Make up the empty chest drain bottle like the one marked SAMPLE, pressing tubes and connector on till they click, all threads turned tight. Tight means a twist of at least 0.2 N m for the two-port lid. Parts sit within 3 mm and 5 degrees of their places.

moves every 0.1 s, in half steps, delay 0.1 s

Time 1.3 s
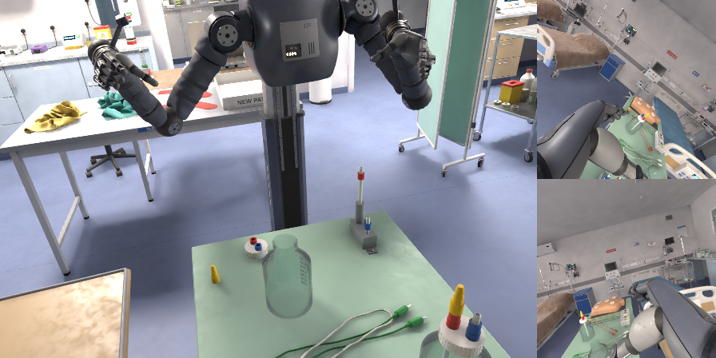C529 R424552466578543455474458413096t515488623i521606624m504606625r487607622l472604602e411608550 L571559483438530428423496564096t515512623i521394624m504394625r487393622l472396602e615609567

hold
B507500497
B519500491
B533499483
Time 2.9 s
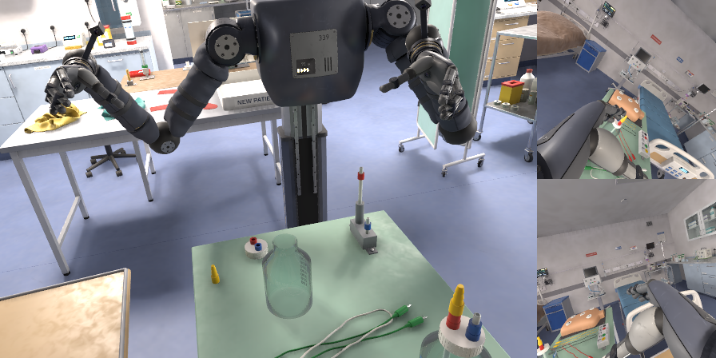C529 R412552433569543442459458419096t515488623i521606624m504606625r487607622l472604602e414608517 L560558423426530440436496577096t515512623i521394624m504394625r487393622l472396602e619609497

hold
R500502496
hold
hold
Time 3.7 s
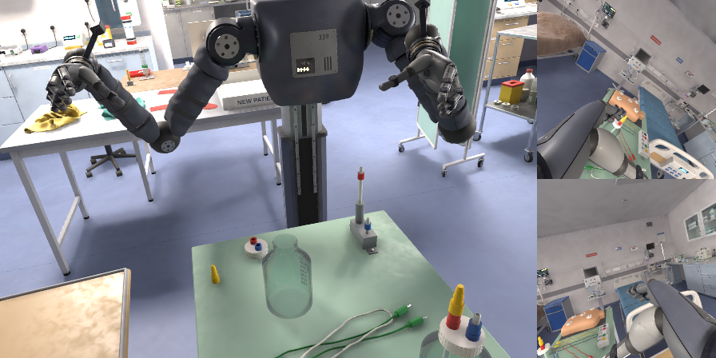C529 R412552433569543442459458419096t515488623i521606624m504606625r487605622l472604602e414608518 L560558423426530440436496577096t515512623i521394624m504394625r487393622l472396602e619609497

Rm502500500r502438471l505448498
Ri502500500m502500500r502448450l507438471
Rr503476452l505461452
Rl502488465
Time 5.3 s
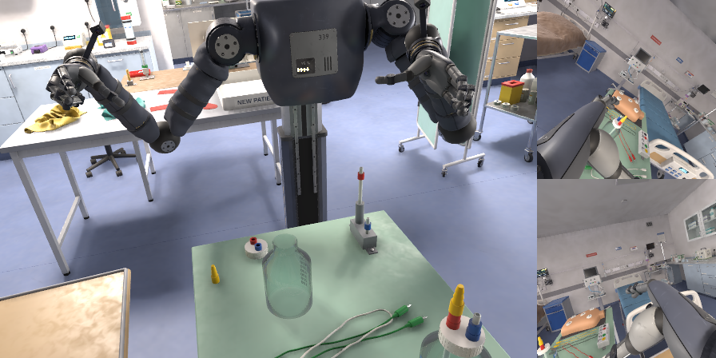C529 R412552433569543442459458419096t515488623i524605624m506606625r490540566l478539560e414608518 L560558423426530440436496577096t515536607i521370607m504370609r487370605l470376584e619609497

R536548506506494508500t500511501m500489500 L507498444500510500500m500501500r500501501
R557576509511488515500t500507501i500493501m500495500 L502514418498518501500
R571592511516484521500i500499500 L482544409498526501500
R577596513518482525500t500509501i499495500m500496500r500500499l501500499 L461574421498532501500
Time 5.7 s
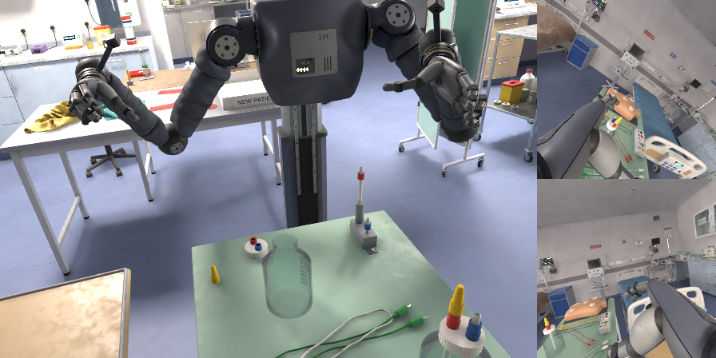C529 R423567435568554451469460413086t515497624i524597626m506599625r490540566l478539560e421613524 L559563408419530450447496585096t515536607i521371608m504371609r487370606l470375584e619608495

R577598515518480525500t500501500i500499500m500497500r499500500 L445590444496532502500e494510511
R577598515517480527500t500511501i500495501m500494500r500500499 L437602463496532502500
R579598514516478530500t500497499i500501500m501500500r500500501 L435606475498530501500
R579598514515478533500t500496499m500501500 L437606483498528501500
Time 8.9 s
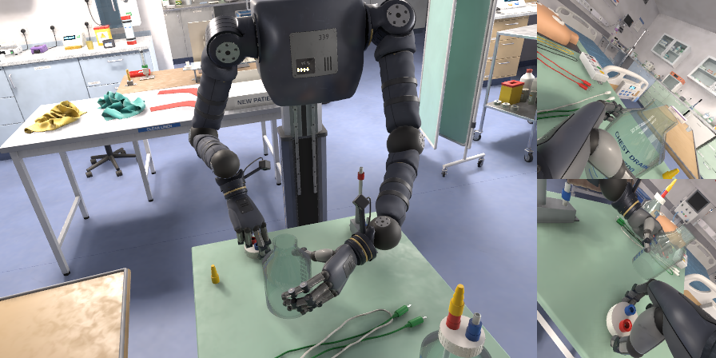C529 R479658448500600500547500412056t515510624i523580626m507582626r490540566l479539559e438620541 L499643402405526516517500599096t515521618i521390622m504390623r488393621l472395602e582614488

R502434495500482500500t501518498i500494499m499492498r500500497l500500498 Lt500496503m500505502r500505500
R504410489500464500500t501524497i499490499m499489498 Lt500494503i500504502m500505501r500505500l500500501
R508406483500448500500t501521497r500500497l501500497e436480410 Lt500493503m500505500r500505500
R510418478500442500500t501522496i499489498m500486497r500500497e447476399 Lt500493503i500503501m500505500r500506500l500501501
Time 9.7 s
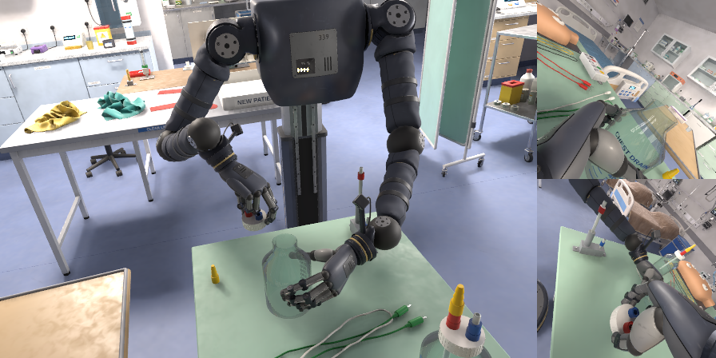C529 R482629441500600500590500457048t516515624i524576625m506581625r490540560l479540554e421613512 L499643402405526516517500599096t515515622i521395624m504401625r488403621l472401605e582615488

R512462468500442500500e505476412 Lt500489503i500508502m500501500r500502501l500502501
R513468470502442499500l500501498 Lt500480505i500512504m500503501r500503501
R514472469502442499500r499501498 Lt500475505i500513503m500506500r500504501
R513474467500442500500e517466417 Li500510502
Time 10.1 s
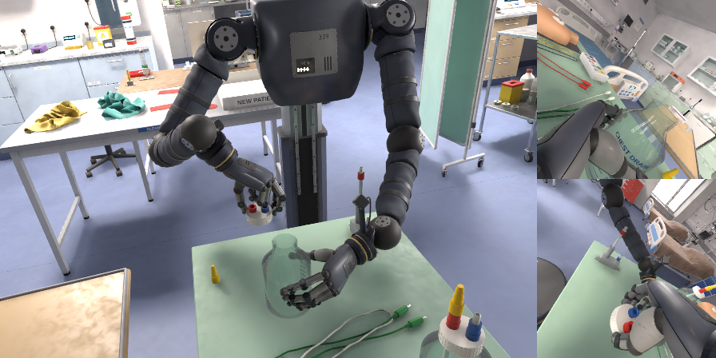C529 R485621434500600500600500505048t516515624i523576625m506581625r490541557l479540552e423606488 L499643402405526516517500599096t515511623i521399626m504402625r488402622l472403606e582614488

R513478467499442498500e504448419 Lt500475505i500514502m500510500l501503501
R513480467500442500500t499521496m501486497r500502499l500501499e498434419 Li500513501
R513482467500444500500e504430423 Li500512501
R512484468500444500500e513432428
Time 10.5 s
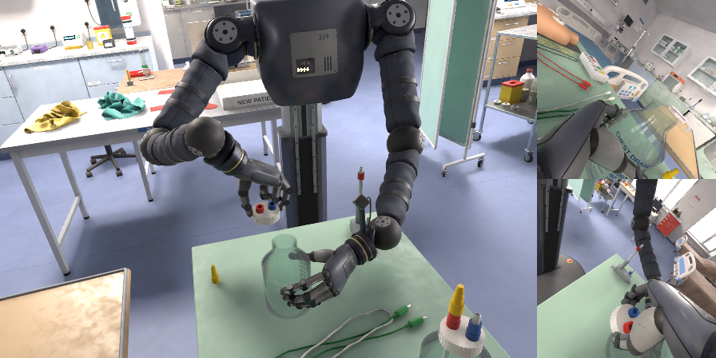C529 R488616426499600500588500547048t515515624i523576625m507581625r490542556l478541551e424593470 L499643402405526516517500599095t515512623i521401625m504401625r488402622l473406607e582614488

R513486467499442498500e521434431
R513488467499442498500e531434433
R513490467500442500500e538434438
R514492469500442500500e544434442
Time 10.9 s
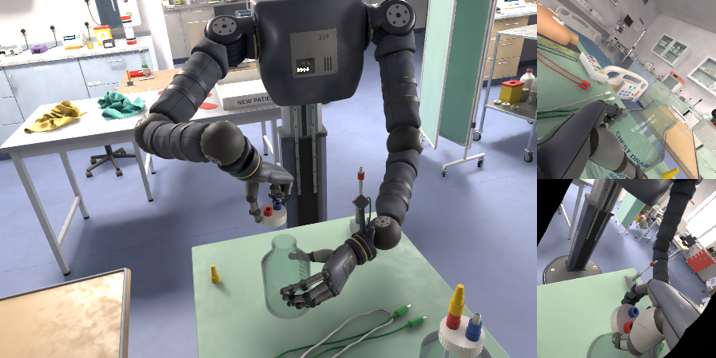C529 R491614419500600500560500580048t514515624i523576625m507581626r490543556l478542551e430579456 L499643402405526516517501599095t515512623i521401625m504401625r488402622l473406607e582614488

R514492469500442500500e548434447
R513494470500442500500e554434451
R513496470500442500500e558436458
R513498472498442501500e560436463
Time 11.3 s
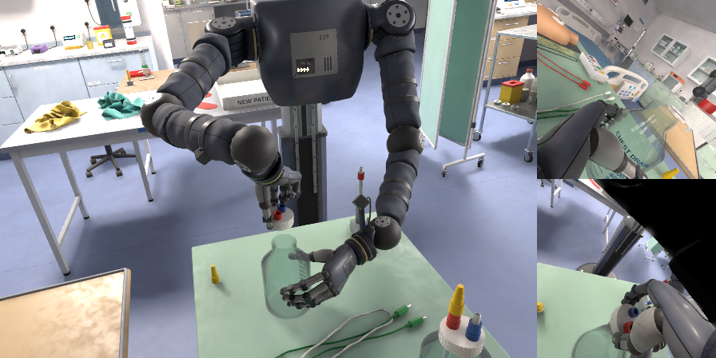C529 R494613413500600501521499598048t514515624i524576625m507581626r490543556l478542551e442565446 L499643402405526516517501599095t515512623i521401625m504401625r488402622l473406607e582615488

R513500472498440501500e564442471
R513502472500440500500t502521496e568446475
R512504474500442500500e564452481
R509506476500442500500e555462490
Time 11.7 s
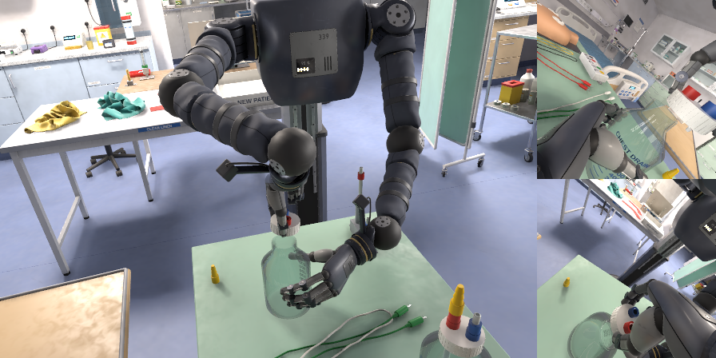C529 R496613407500600500477500597048t515515624i524576625m507581626r490543556l478542551e456553440 L499643402405526516517500599095t515511623i521401625m504401625r488402622l473406607e582614488

R507508481500446500500e545482492
R506508489500456500500e528488498
R504506494500472500500e517490499
R501502497497486499500
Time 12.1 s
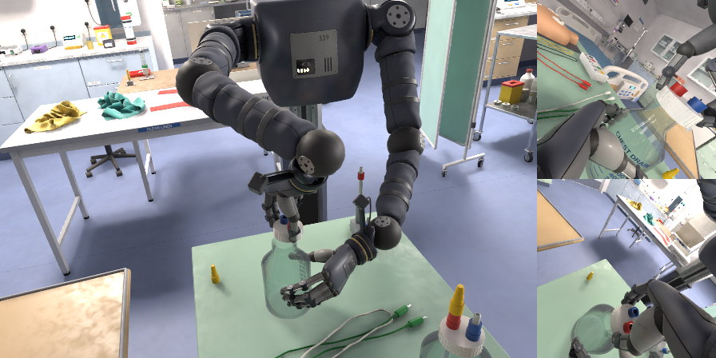C529 R497614404500600500449500586048t515515624i524576625m507581626r490543556l478542551e462550439 L499643402405526516517501599095t515511623i521401625m504401625r488402622l473406607e582615488

hold
R498500501500500500500
hold
hold
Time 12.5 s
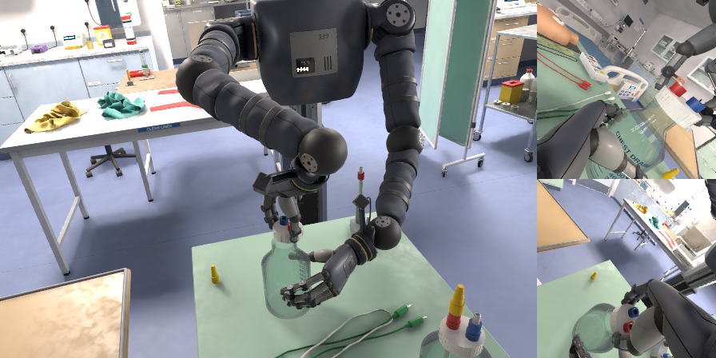C529 R497615404500600500446500584048t515515624i524576625m507581626r490543556l478542551e462549439 L499643402405526516517500599095t515511623i521401625m504401625r488402622l473406607e581614488

R492504493508490490500
R488506492512486483500e490518502
Re488522503 Lt499476504
R497500499501498497500
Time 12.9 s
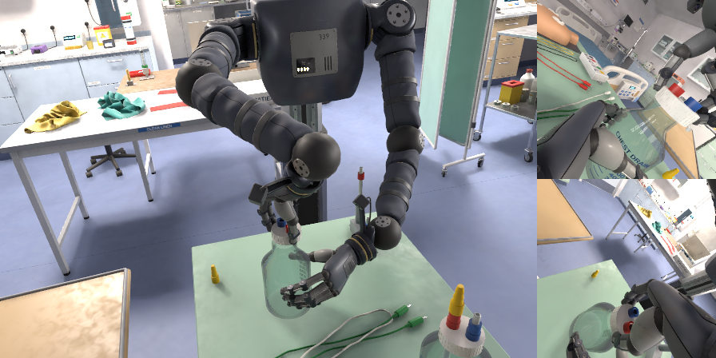C529 R496615403507600505441500581048t515515624i524576625m507581626r490543556l478542551e461552439 L499643402405526516517500599095t515511623i521401625m504401625r488402622l473406607e582614488

hold
hold
R505516502493496508500t500516497i499494499m500489497e508496498
R508530503487490515500t500505500i500498500m500496500
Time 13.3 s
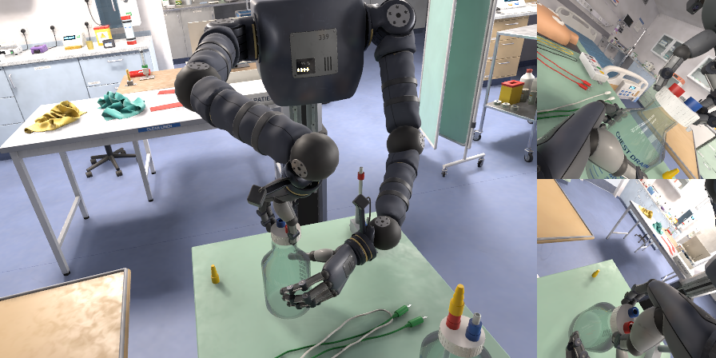C529 R496617403505600503440500580048t515515624i524576625m507581625r490543556l478542551e462552439 L499643402405526516517500599094t515511623i521401625m504402625r488402622l473406607e582615488

R508522503492482512500t500499500i500501500m500501500e513512500
R503514501498482505500t500498500i500502500m500502500e500524504
R500510500498490501500t500497500i500503500m500503500e495522503
Rt500496500i500504500m500504500
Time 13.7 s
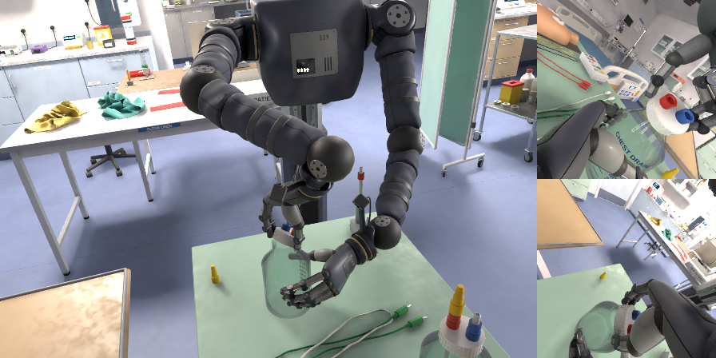C529 R497620403500600499432500573054t515512624i524578625m507583625r490543556l478542551e463555440 L499643402405526516517500599094t515511623i521402625m504402625r488402622l473406607e582614488

R498500501500500500500t500491500i500510500m500507500r500500503l500500503
Rt500493500m500504500r500499504l500499503
Rt500496500r500498507l501498506
R503500501t500506500i500495500m500495500r500498508l501498506
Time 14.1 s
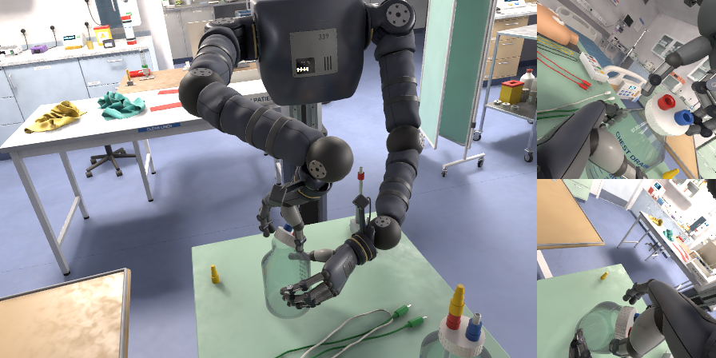C529 R497620403500600499432500573069t515504624i524588625m507589626r490541560l478540555e462556440 L499643402405526516517500599094t515511623i521402625m504402625r488402622l473406607e582614488

R510498511502502499500t500505500i500495500e500492500
R515496522502504499500t500505500i500495500m500495500e497484499
R512496516502506499500t500504500i500495500m500495500l500500501e501486497
R503500507500508500500t500504500i500495500m500495500e503488497
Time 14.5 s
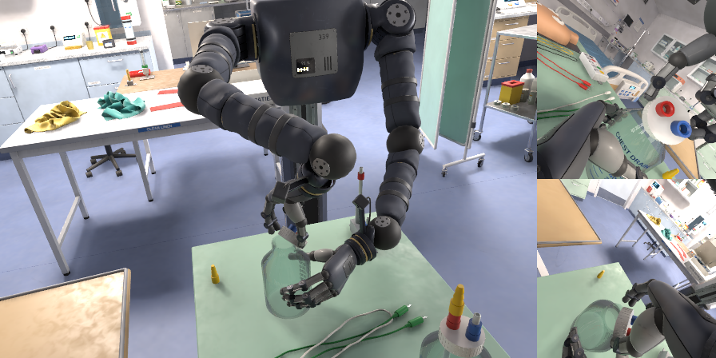C529 R499619406500600500434500575056t515511624i524581625m507582626r490540566l479539559e462553439 L499643402405526516517500599094t515511623i521402625m504402625r488402622l473406607e582615488

R501500502500510500500t500504500i500495500m500495500e500490500
R500498500500516500500t500504500i500495500m500494500e500496500
R500502500502526499500t500504500i500495500m500494500
R500502500500536500500t500504500i500495500m500494500
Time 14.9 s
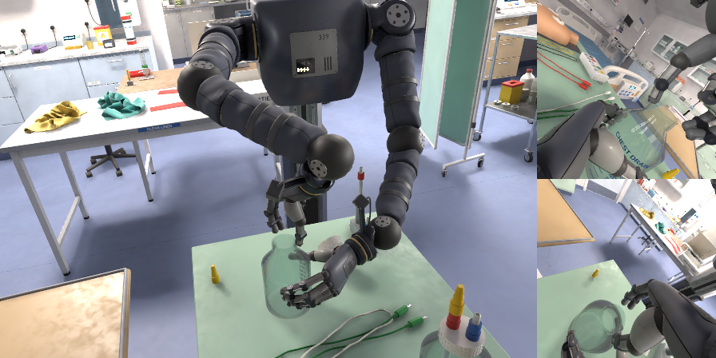C529 R499619407500600501444500583044t515515624i524575625m507575626r490540566l478539560e463553439 L499643402405526516517500599094t515511623i521402625m504402625r488402622l473406607e582614488

R500500500500540500500t500499500i500495500m500494500e490504502
R498500501500540500500t501499500i500495500m500494500
R497500499500526500500i500495500m500494500
Ri500495500m500494500
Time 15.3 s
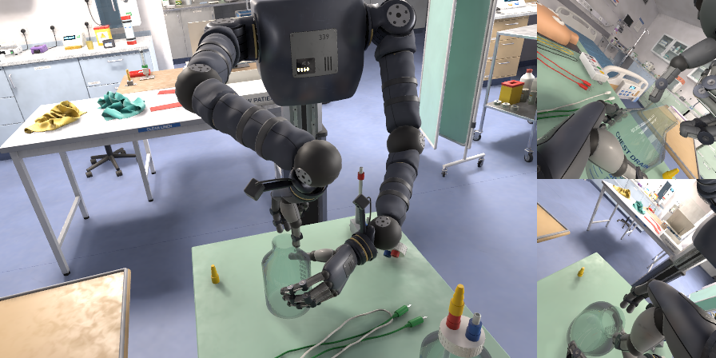C529 R499619407500600500467500594038t514515624i524568625m507567626r490540566l478539560e461554440 L499643402405526516517500599094t515511623i521402625m504402625r488402622l473406607e582614488

Ri500495500m500494500
Ri500495500m500494500
Ri500499500m500494500
Rm500494500
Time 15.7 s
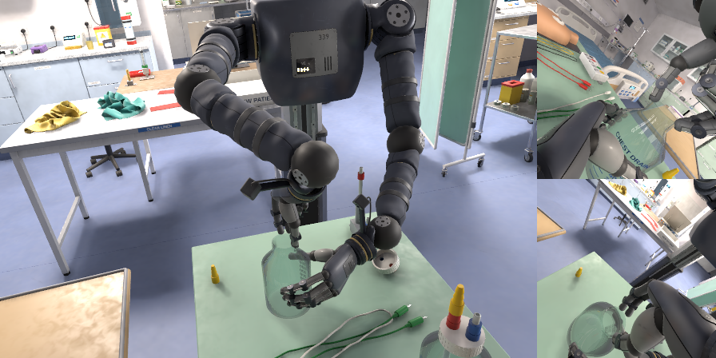C529 R499619407500600500467500594032t514515624i524564626m507560626r490540566l478539560e461554440 L499643402405526516517500599094t515511623i521402625m504402625r488402622l473406607e582614488

Rm500494500
Rt501506500i500497500m500498499
Rt501514498i499493498m499495496r500500498l500500498
Rt502522496i499490497m499491495r500500497l501500497
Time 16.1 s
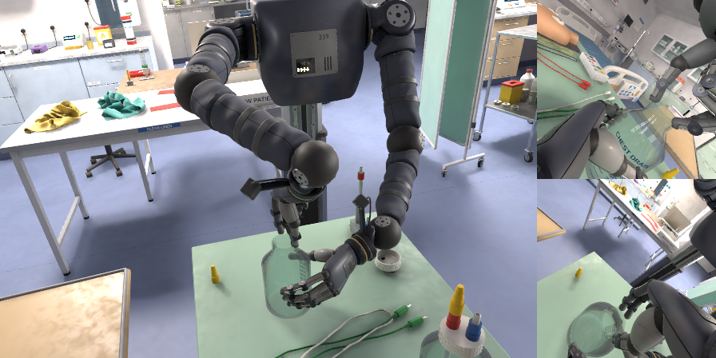C529 R499619407500600500467500594029t514516624i524564626m507557626r490540566l478539560e461554440 L499643402405526516517500599094t515511623i521402625m504402625r488402622l473406607e582614488

Rt502522495i498490497m499490495r500500497
Rr500500497l501501497
R497500499l500500498 Lt499482504i500510502m500508500r501504500
R497478499498504501500t503512498i500500499m500501499r500500499l500500499 L500500500t500493502i500504501m500503500r500501500
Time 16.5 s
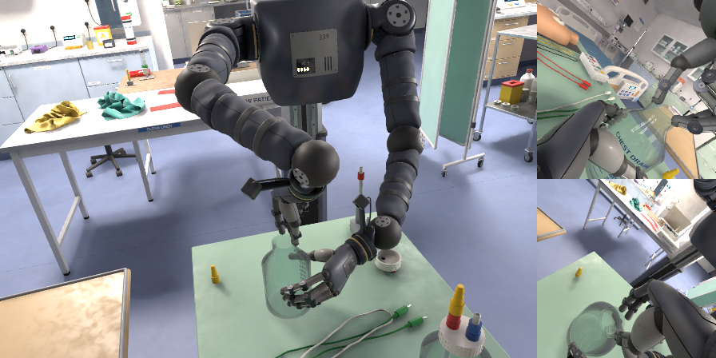C529 R499619407500600500467500594023t513520624i523561625m506555625r490540562l479540555e461554440 L499643402405526516517500599094t515511623i521402625m504402625r488402622l473406607e582614488

R498454501497512503500t503494501i501518501m501522502r500500502l500500502 L502500499t500500499i500499500m500499500r500499500l500499500
R499444503493532510500t501473502i501533501m501539503r500501503l500499503 L504500500t500501499i500498500m500498500r500498500
R503452505488554517500t500471501i500530500m500533501r500501503e475468503 L507500501t500502498i500497500m500497500r500497500l500497499
R504458505485566520500i500517499m500520499r500500502l500500502e475470503 L513500499t500504498i500496500m500496500r500495500l500496498
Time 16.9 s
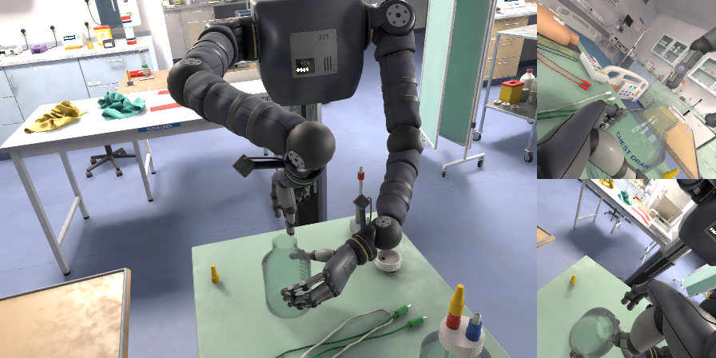C529 R499609407493600496490504599068t515505625i524589626m507587626r490541565l479539558e457548440 L500643402405526516517500599096t515513622i521398625m504400625r488400622l473405607e582615488

R504462505489568523500e482474504 L518500496t500509496i500486494m500485495r500484495l500488494
R502464504493568523500 L534500493t498515492i500481489m500482491r500483492l499478484
R502464504496568524500 L556500492499500498500i500486491m500484491
R503464503498568525500 L575494496499504494500t498505496i500492493r500492494
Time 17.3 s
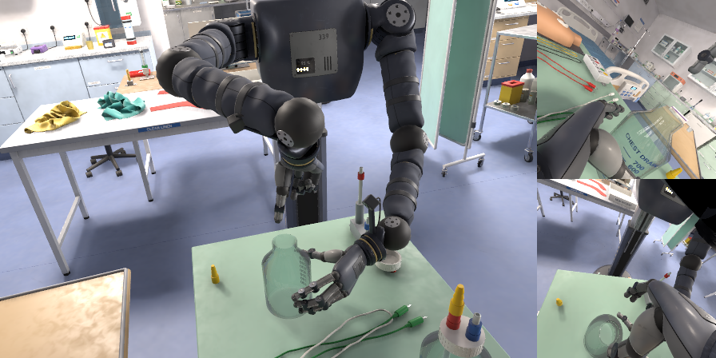C529 R499601408473596498538513592082t515498624i524595625m507595626r490540566l478539559e453544440 L507643401405526516517500599096t513528615i521382617m504381617r488383615l473387596e586614488

R503466503502566528500e497478503 L583490503499510487500t502500499r500495497
R503466501505566526500e499478503 L573486515494518477500t502499500
R502466499507568525500e498482501 L558482526491526467500e581468485
R497466499511568524500 L547484531489530461500
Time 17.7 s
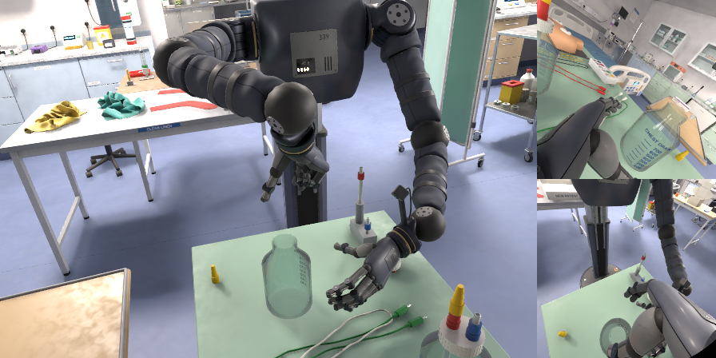C529 R499593409459589518574521564082t515498624i524595625m507595626r490540566l478539559e453539441 L523641404413542526529500596096t515527614i521379614m504378615r488378612l472384593e602610487

R496468500515568522500 L542488529486530460500
R496468500516568521500 L539490528482530462500
R496468500517566518500e480488505 L539490526481530463500
R496470500520566515500e471490509 L536492525480528465500
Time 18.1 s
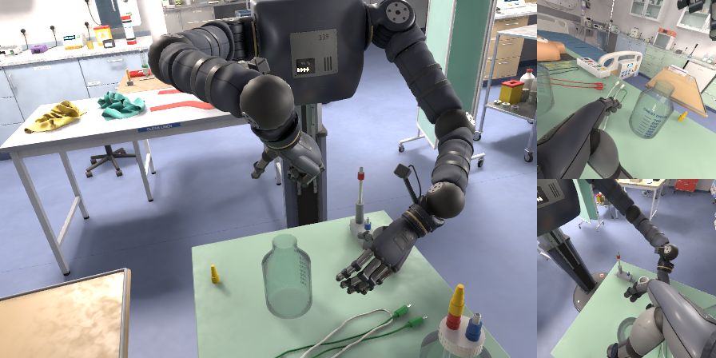C529 R498587409461580545591529529082t515498624i524595625m507595626r490540566l478539559e451538441 L532640410433565535547500588096t515527614i521379614m504378615r488378612l472384593e611604485

R494470501523568511500e461492511 L534494526478528466500
R492470502525568511500e454494515 L532496527478530466500
R490470502526566508500e444494522 L530494526476530467500
R489472505526566503500 L528498527473530471500
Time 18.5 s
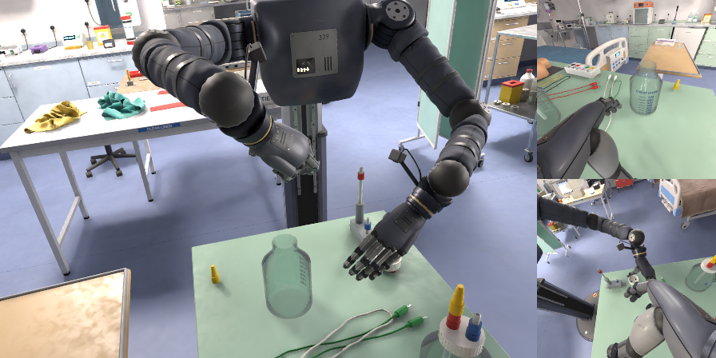C529 R498580411484567572593536487082t515498624i524595625m507595626r490540566l478539559e443536443 L540639415460585534565500576096t515528614i521379614m504378615r488378612l472384593e619598483

R489472505526568499500e419512535 L530500526471528471500
R488472508525568497500e414520542 L530500526470528472500
R488474508526568495500e412524552 L528500527469530475500
R488474508524568491500 L526506528468530478500
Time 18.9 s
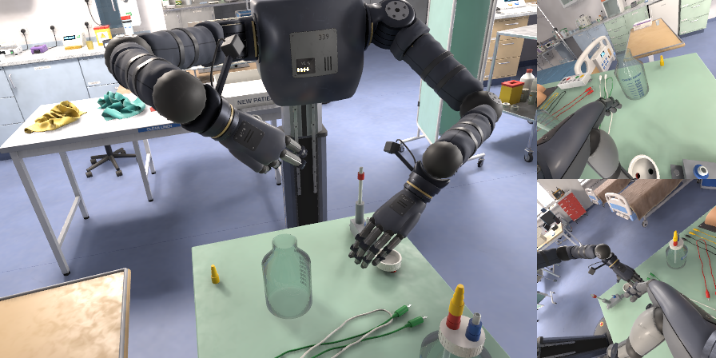C529 R497572412530550581574542447082t515498624i524595625m507595626r490540566l478539559e422539453 L549640421488598516581500558096t515527614i521379614m504378615r488378612l472384593e627593485

R487474510523568487500 L525508526466528478500
R489474514522566485500 L524510524465528481500
R490478516520566482500 L524514522466528483500
R490480516517568479500 L517518517469524486500
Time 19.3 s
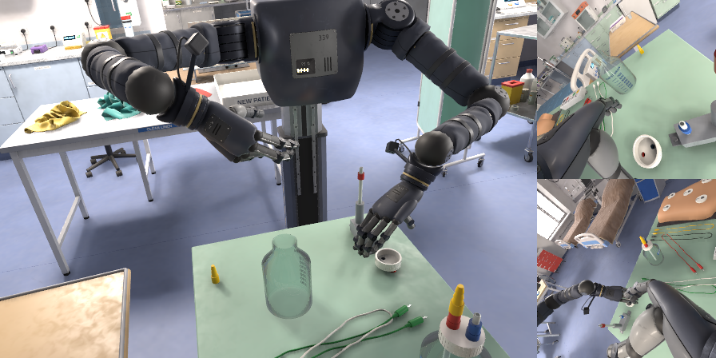C529 R496567414567535566550545426082t515498624i524595625m507595626r490540566l478539559e409541465 L554642425503600494591500542096t515527614i521379614m504378615r488378612l472384593e632592489

R492482517515568480500e438500590 L510518513476518491500
R494488516509558482500e453494579 L505512506487510495500
R495492513506544484500
R499498507504526489500
